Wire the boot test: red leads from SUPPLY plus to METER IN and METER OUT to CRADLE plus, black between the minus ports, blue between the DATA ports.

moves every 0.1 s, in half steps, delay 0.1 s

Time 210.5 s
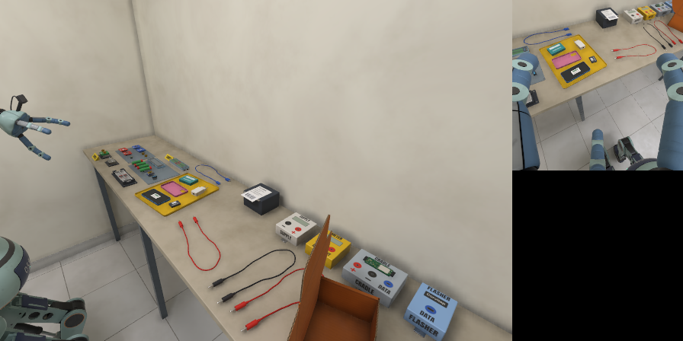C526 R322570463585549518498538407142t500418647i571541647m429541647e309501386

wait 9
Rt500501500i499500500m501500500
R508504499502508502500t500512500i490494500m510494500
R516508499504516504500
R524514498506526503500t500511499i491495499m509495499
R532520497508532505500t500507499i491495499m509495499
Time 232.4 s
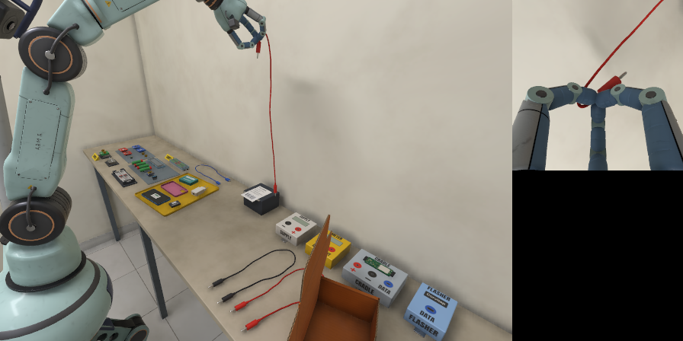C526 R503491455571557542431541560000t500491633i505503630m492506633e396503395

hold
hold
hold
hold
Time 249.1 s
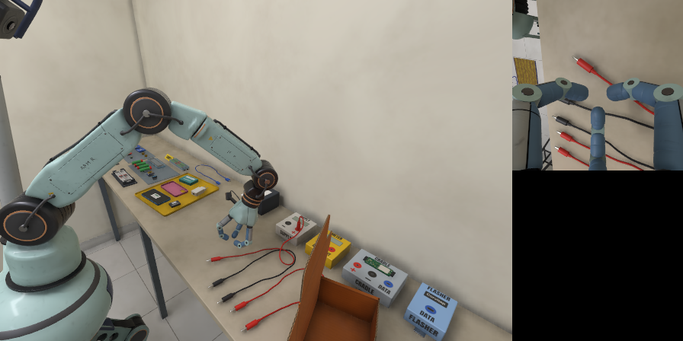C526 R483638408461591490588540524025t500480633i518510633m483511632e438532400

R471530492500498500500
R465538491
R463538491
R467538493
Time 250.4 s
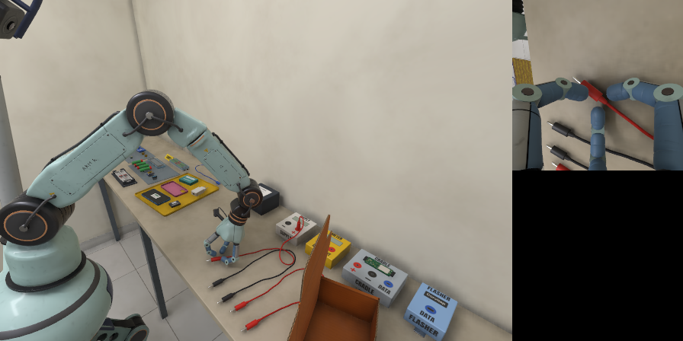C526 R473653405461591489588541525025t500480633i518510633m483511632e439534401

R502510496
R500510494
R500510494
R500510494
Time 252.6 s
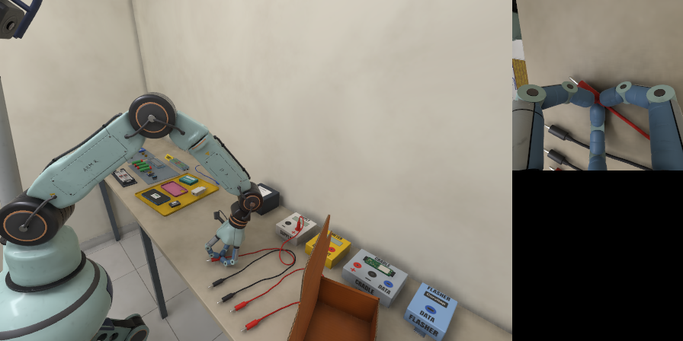C526 R473655405461591489588541524009t500487627i510506629m489506630e440535401

Ri497499499
Rt500500503m503498498
hold
Rt500501502i495497497m506497496
R500502500t500503502i493496496m508496495
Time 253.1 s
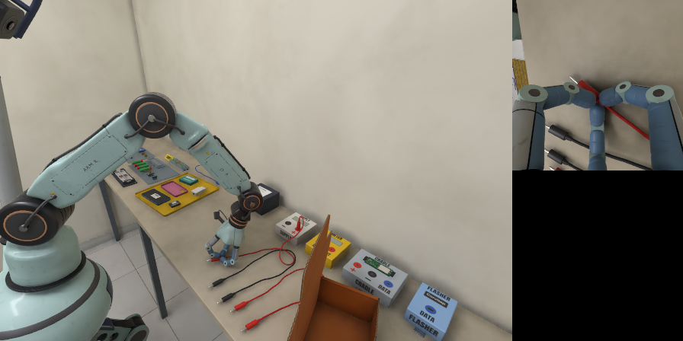C526 R473655405461591489588541524007t500489626i510506629m489506630e440535401

R500500500
R498498500t500502502i492496495
R498496500i493497495m507497495
R500494500t500497504i496499497m505499497
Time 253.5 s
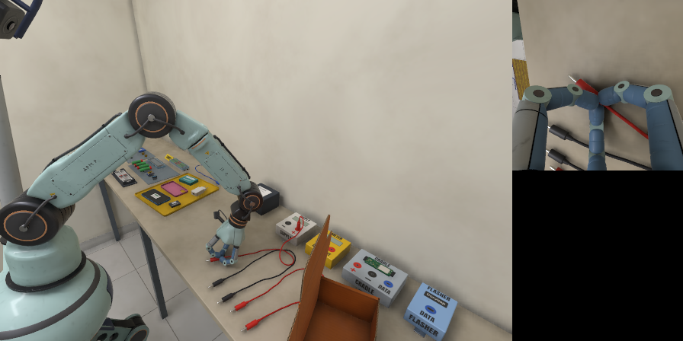C526 R473655405461591489588541524003t500492626i509504630m490504630e440535401

R500494500
R500492500t500500502i494498497m506498497
R500492500
R500490500i496499498m504499498
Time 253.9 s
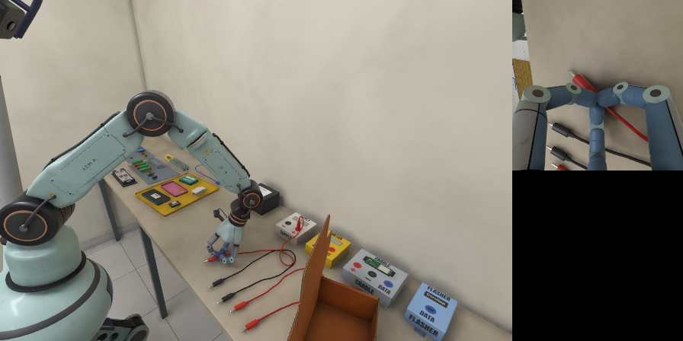C526 R473653405461591489588541524002t500491629i508503629m492504629e439534401

R500488500t500500501i498500500m502500500
R500486500
R500484500
R500482500t500501500
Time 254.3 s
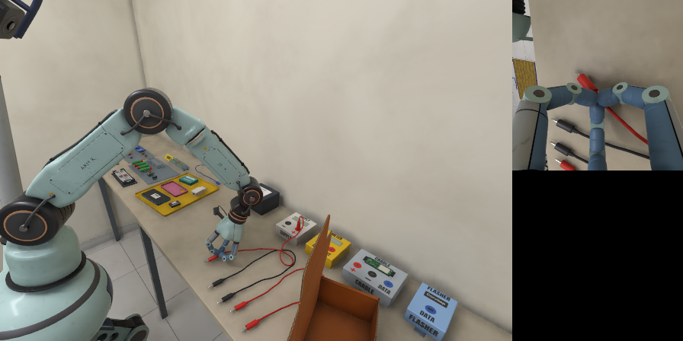C526 R473651405461591489588541524002t500491630i508504630m492504630e438533401

Rt500502500i497499499m503499499
R500496500t500502502i498499502m502499502
Rt500502502
R500498500t500503501i497499501m503499501
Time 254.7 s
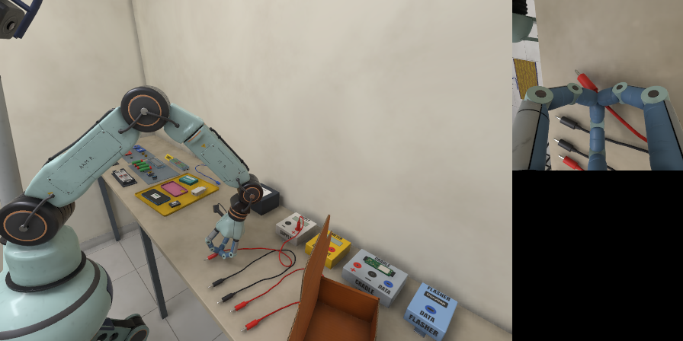C526 R473649405461591489588541524001t500492631i507504631m492504631e437531401

R500494500t500505500i495498500m505498500
R500486500t500505499i494497499m506497499
R502476500t500506499
R500474500t500503498i496498497m504498497
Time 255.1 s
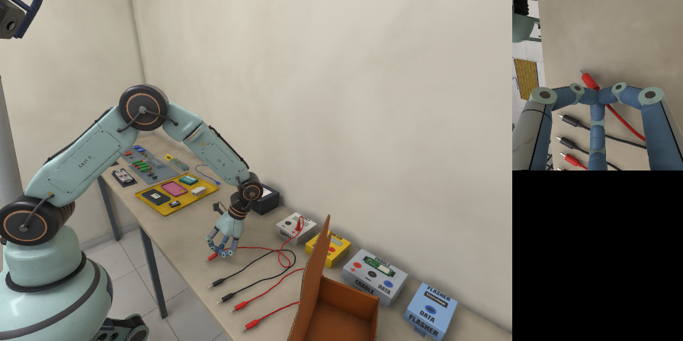C526 R473646405461591489588541524000t500493634i507504635m493504635e436530400

R500484498t500507495i491495493m509495493
Rt500510492i486492488m514492488
Rt500512491i484491486m516491486
hold
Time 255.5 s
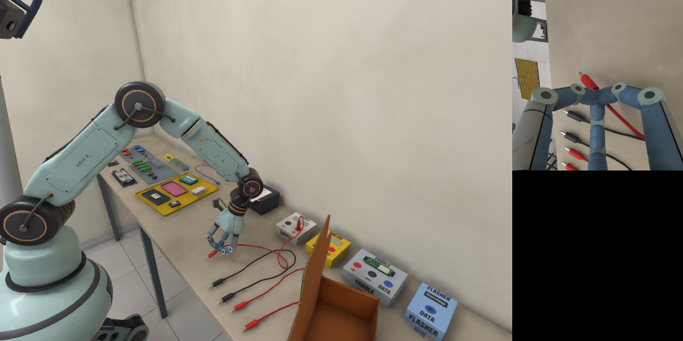C526 R473643404461591489588541524000t500494634i507504635m493504635e435529400

hold
hold
hold
hold
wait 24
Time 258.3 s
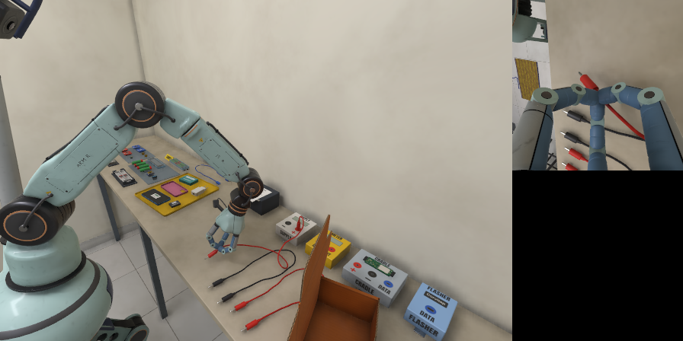C526 R473644404461591489588541524000t500495634i507504635m493504635e435529400

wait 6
R500508500
R500516500
R500526500
R498532500
R498528500
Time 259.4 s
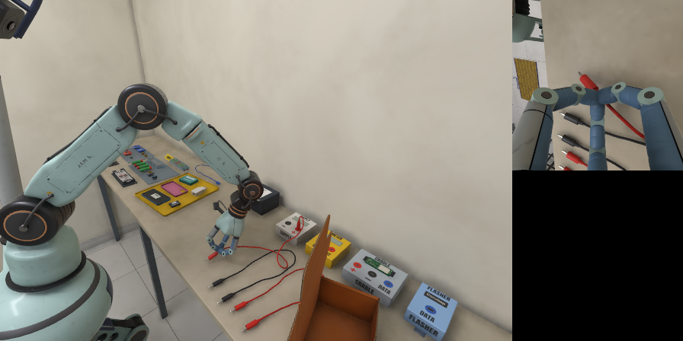C526 R473647404461591489588541524000t500495634i507504635m493503635e436530400

R500516502m515491487
R500508500t500505494i491495490m509495490
Rt500493498i502502495m498502495
Rt500486499i510506498m490506498
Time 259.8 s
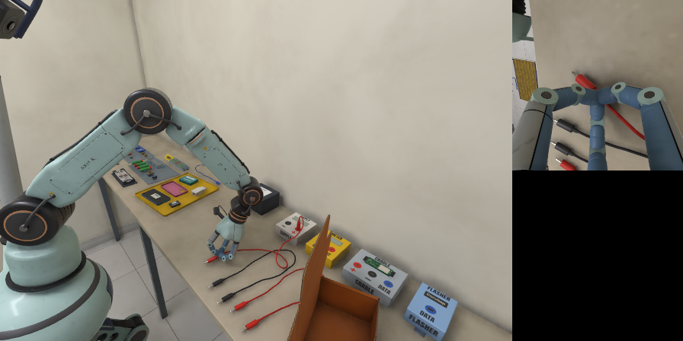C526 R473651405461591489588541524000t500494634i507503635m493503635e438533401

Rt500486501i512507500m488507500
Ri510506501
Rt500497500i505503501m495503501
Ri501501500m499501500
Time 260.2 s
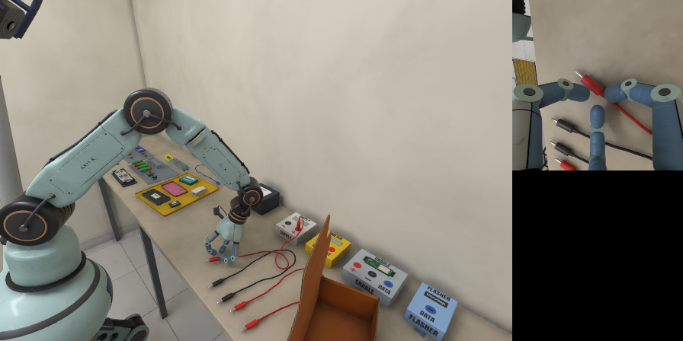C526 R473651404461591489588541524023t500480633i517509632m483509633e438533401

hold
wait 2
R498502502500502500500
R496504504500506500500
R495506506500508500500
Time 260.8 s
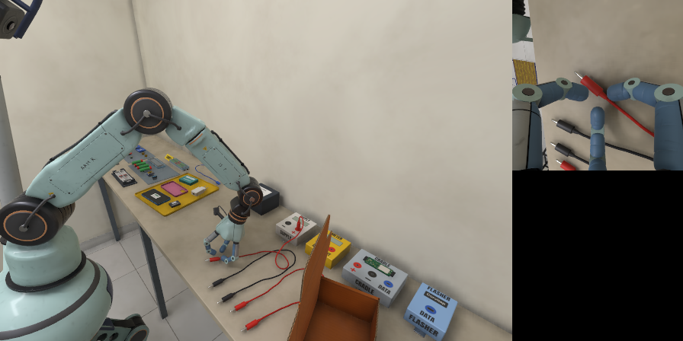C526 R472651405461591490588541523025t500480633i518510633m482510633e438533401

R495508506500508500500
R496508500
R500510496
R500510494
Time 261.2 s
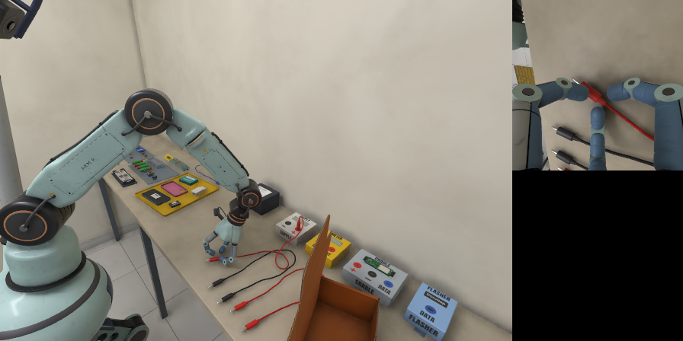C526 R471653405460591491589541519025t500480633i518510633m482510633e439533401

R500508494
R499508492
R501510492
R502510494
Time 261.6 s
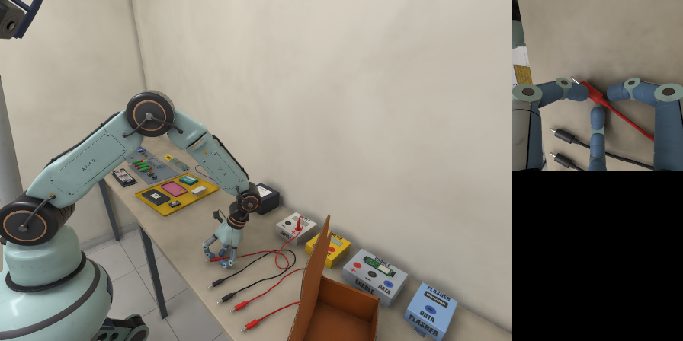C526 R471655404460591491589541519025t500480632i518510633m482510632e440534400

R500500502
Rt500500501
R500500502
hold
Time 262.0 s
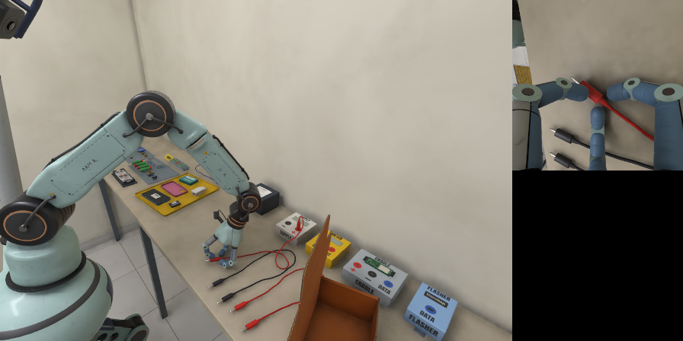C526 R471655404460591491589541519025t500480632i518510632m482510632e440534400

hold
hold
R500502500t500501499i499499499m501499499
R500504500t500503499i496497498m504498498
R500506500t500505497i493496496m507496496
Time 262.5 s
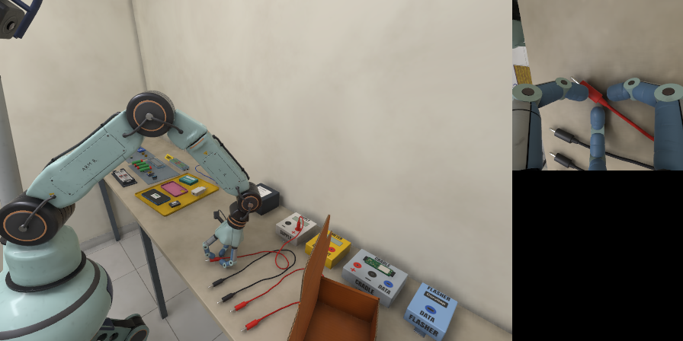C526 R471655404460591491589541519025t500480632i518510632m482510632e440534400

R500506500t500504499i496498498m504498498
R500508502t500504499i496498498m504498498
Rt500501501i499500500m501500500
R500508500t500502501i498499499m502499499
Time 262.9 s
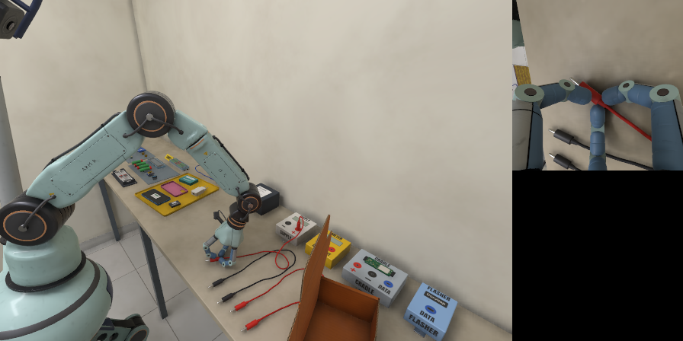C526 R471655404460591491589541519014t500484629i512507629m488507629e440535400

Ri498499499m503498499
Rt500502502
R500508500
Ri498499500m503498499
hold
Rt500500503
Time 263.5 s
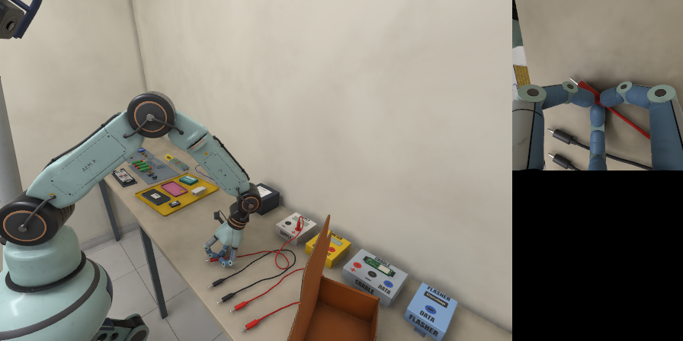C526 R472655404460591491589541519009t500487627i510506629m489506630e440535400

Rt500501503i498499499
Ri497498498m504498498
R498504500
R498500500t500500503
R498500500t500500503i496498498m505498497
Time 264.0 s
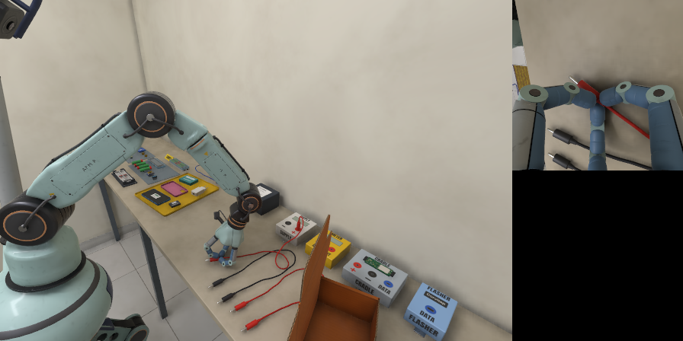C526 R472655404460591491589541519007t500489626i510506630m490506630e440535400

R498498500t500501503m505497497
R498496500t500501502
R500494500
R500494500
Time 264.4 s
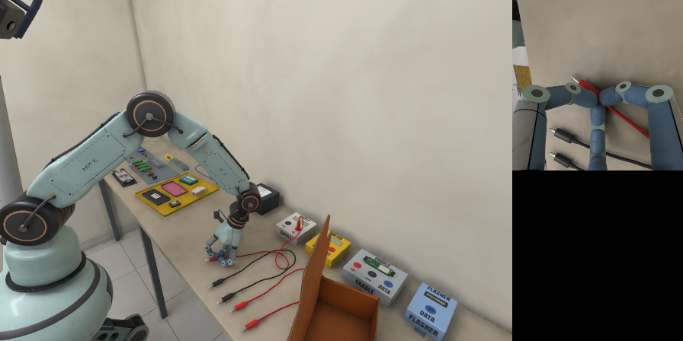C526 R471655404460591491589541519006t500490628i510506630m489506631e440534400

R500492500i495498497
R500490500
R500488500t500499502i498500499m503499498
R500486500t500499501
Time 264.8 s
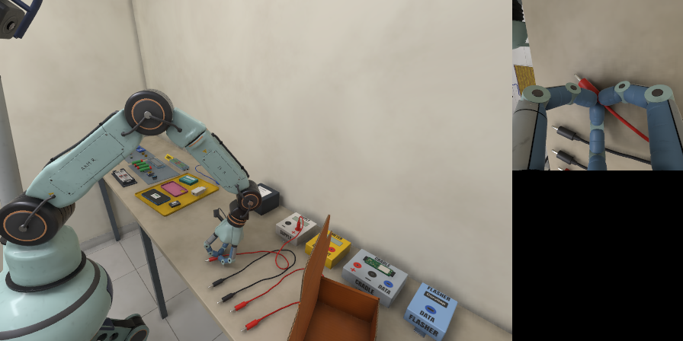C526 R471653404460591491589541519006t500490629i510504630m489505631e439533400

R500484500
R500482500t500501500i497499499m504498498
R500478500
R502472500
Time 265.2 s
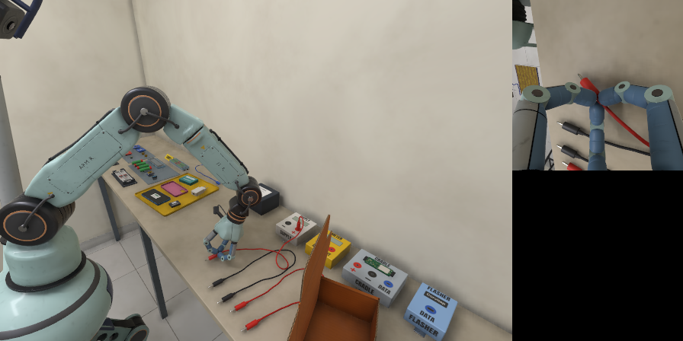C526 R471649404460591491589541519005t500490630i510505630m490505631e437531400

R500470500t500501500m504499498
R500478500i496499498
Rt500501500
Rm505499498
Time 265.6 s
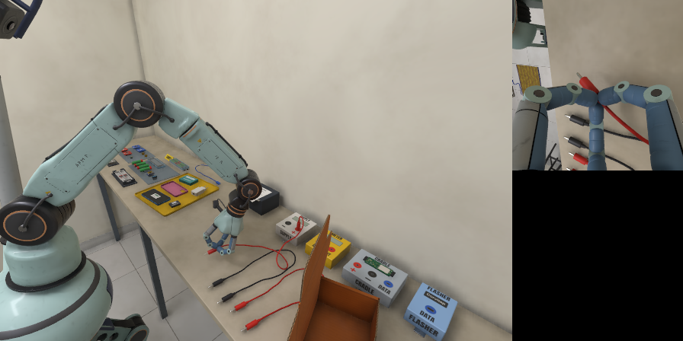C526 R471644404460591491589540519004t500491630i509504631m491504631e435528399

R500500500
R500498500502500500500t500501500
R502492498506500496500i495499498
R503484494509498491500
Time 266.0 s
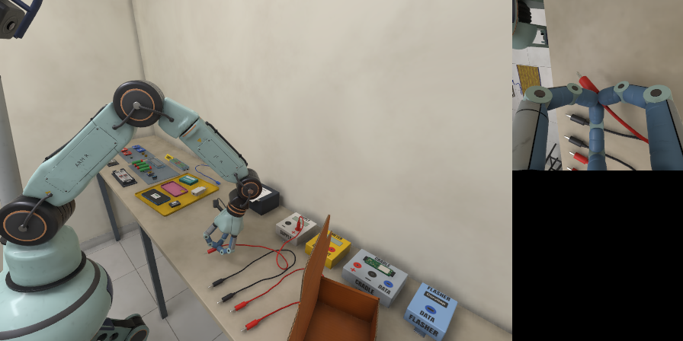C526 R471643404460591492589540519003t500492630i509504631m491504631e435528399

R503470490517496485500t500501500
R503458486522494478500i495498497
R503452484524492474500
R503450484524492472500m505498497
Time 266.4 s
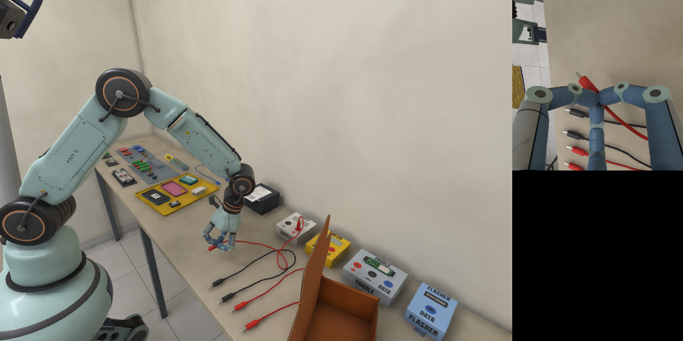C526 R472638403471596502593528526003t500492630i509504631m491504632e428520395

R505450484522494472500
R505448482522494472500
R503446482522494470500t500502500
R505446482520494470500
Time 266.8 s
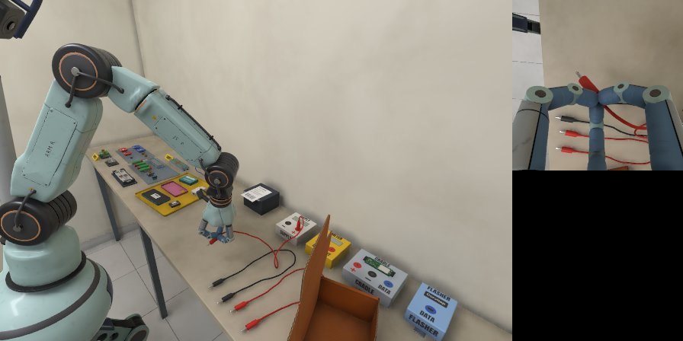C526 R474627399491598517594502534003t500492630i509504631m491504632e414510389

R506446481517494468500
R506448481515496469500m506498497
R506448477513496467500i494498497
R508448477513496467500m506498496
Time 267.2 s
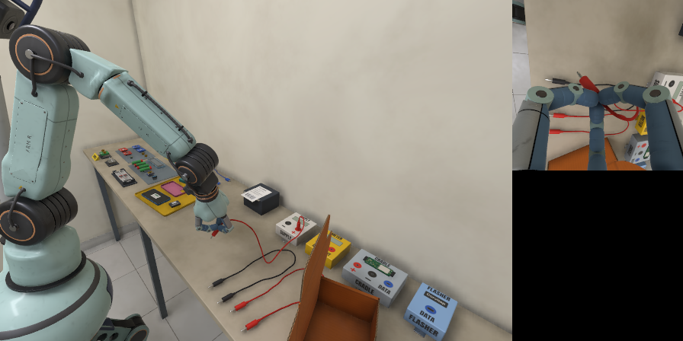C526 R475615396513594531590475536002t500492631i509504632m491504632e400503386

R510450477513496467500
R512452475511496467500t500502499i494497496
R514452473511496465500
R512454475509498465500
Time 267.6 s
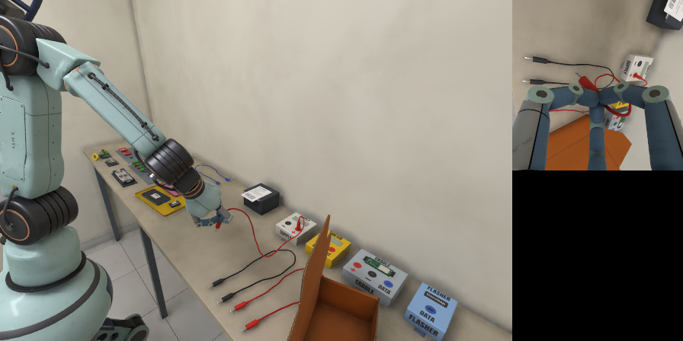C526 R478604391535585540579450535002t500493631i509504632m491504632e389500386

R512458475509498465500
R514458475509498463500
R514460475507500463500
R516464479505500465500
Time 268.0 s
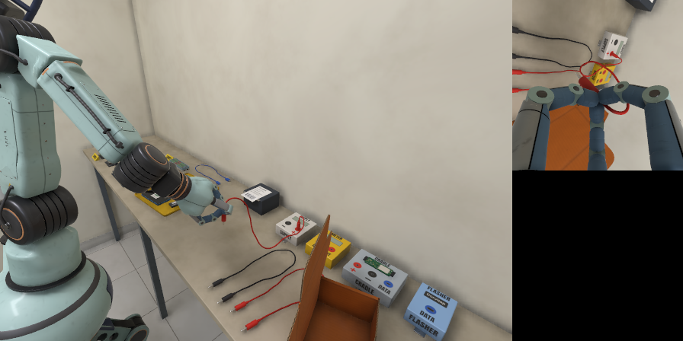C526 R481593385555569546562429532002t500493631i509504632m491504632e384499386

R538476499504498474500
R566494523503496486500
R584510543500492498500
R589518555498492504500t500503499i493497495m507497495
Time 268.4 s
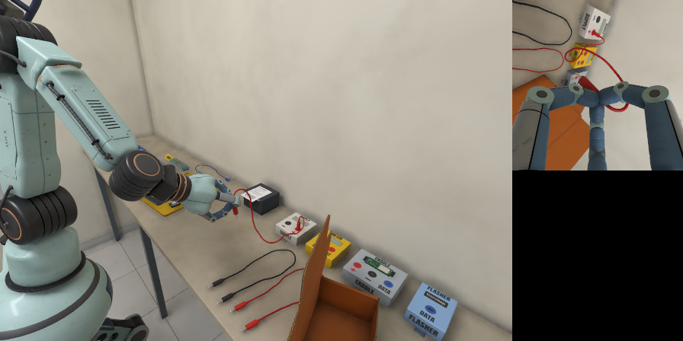C526 R490588385566556549547417531002t500493630i509504632m491504632e388499384

R589522559498492506500t500503498i492496494m508496494
R587522559498494506500t500504498m509496494
R587522557496496504500
R587520559496496504500
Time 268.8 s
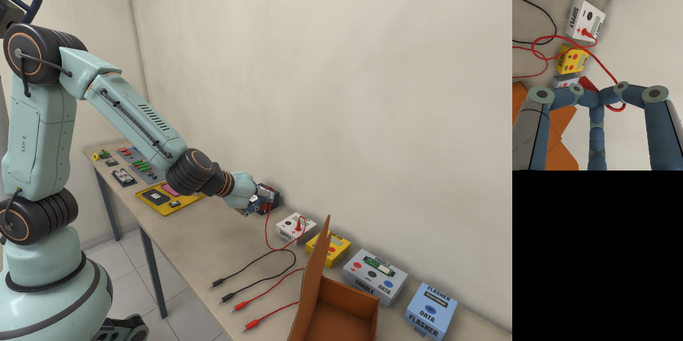C526 R509592397561559552548420535001t500493630i509504632m491504633e404504383

R585522559498496502500i491496494
R587522559498496502500
R587524555
R589528553498500500500
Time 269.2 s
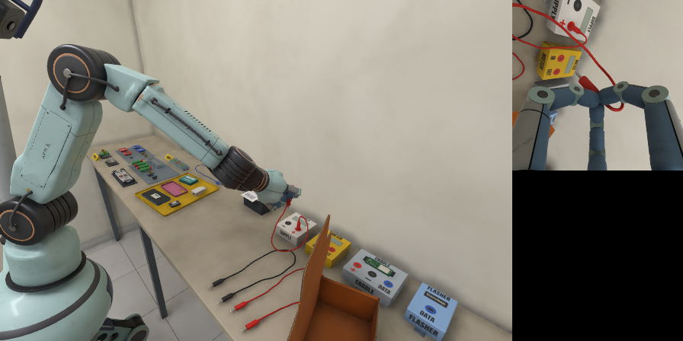C526 R528596410558562553549422538001t500494630i509504632m491504633e420513385

R590542541496500500500
R586554525494500500500
R575570506492500503500
R559582489492500505500
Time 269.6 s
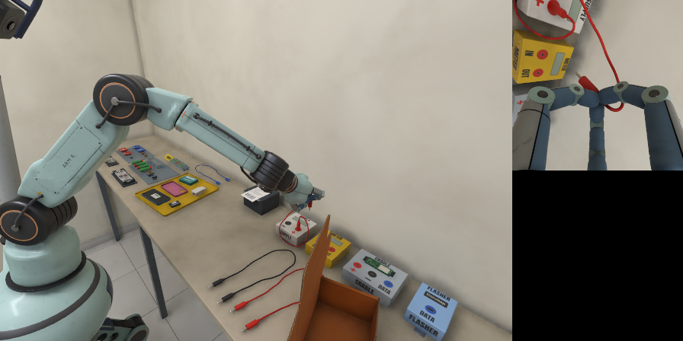C526 R548605418557564551550423541001t500494630i509504633m491504633e436526387

R543584484493500507500
R527580488491498509500
R512562495493498507500t500503499i492496495m508496494
R504546502495498506500t500502500i494497496m507497496
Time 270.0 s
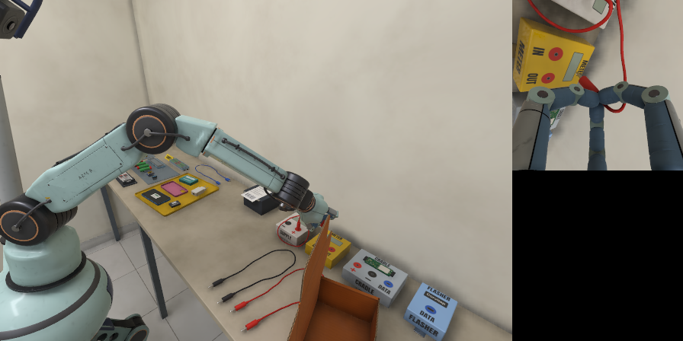C526 R558622415552570548553429546001t500494630i509504632m491504633e447541386

R502526502
Ri493497495m507497495
Rt500502499
hold
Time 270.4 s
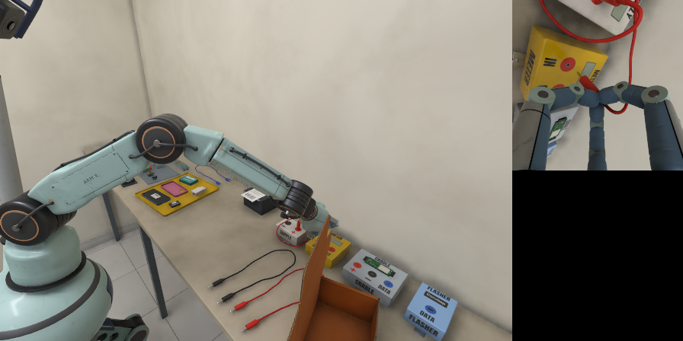C526 R558629415550573547555432548001t500494631i509504633m491504633e450545386

hold
R498504498
R494510497
R494512497498500500500
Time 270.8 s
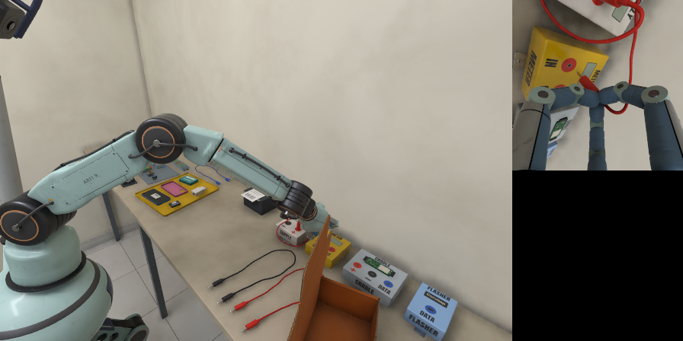C526 R558630415550573547555432548001t500494631i509504633m491504633e450545386

R496510496
R496506498
hold
R500500500
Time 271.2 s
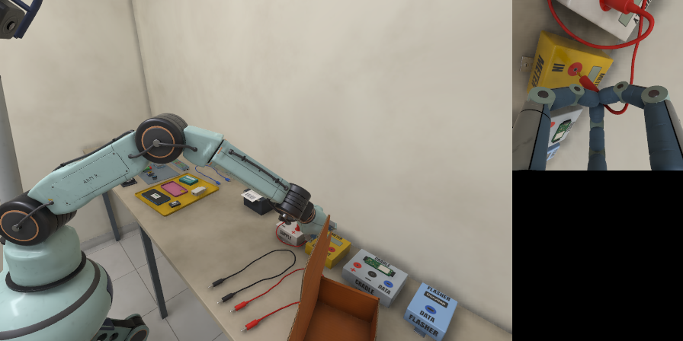C526 R557631414550573546555432549001t500494631i509504633m491504633e450545386

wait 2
R498502500
R496504498
R498506500
R502506500
